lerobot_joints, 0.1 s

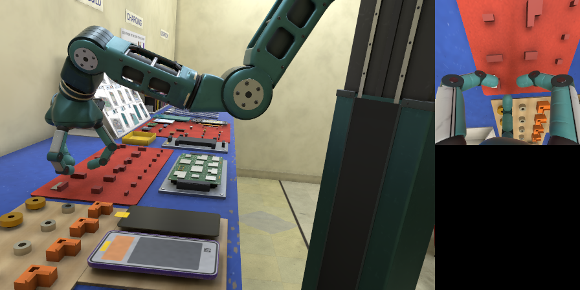R joints 15 20 89 -27 -79 -139, 510 -164 39, -1 0 -100, -53 85 1, 36, tips 0 -26 136, 22 13 136, -23 13 136. Torso joints 716. Base. Camera 474 457 262, -38 -89 -25, -93 37 9
{"j1.pos": 14.8, "j2.pos": 19.8, "j3.pos": 88.6, "j4.pos": -26.7, "j5.pos": -78.9, "j6.pos": -138.5, "grip.pos": 24, "thumb_x.pos": 0.0, "thumb_y.pos": -26.3, "thumb_z.pos": 136.0, "index_x.pos": 22.3, "index_y.pos": 12.9, "index_z.pos": 136.0, "middle_x.pos": -22.9, "middle_y.pos": 13.2, "middle_z.pos": 136.1, "t1.pos": 715.6, "forward.pos": 0.0, "left.pos": 0.0, "turn_left.pos": 0.0}

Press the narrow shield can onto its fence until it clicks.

{"j1.pos": 14.6, "j2.pos": 23.5, "j3.pos": 79.8, "j4.pos": -25.5, "j5.pos": -72.5, "j6.pos": -138.9, "grip.pos": 24, "thumb_x.pos": 0.0, "thumb_y.pos": -26.3, "thumb_z.pos": 136.0, "index_x.pos": 21.9, "index_y.pos": 12.9, "index_z.pos": 135.8, "middle_x.pos": -22.9, "middle_y.pos": 13.3, "middle_z.pos": 136.0, "t1.pos": 715.6, "forward.pos": 0.0, "left.pos": 0.0, "turn_left.pos": 0.0}
